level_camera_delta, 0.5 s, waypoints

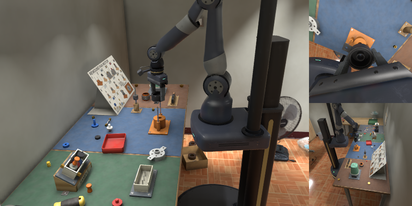R -4 487 1194, 0 100 1, -56 -1 83, 68. Base. Camera 668, -2 40 92, 100 5 0

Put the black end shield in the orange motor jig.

R503510498500498500490 B500500500
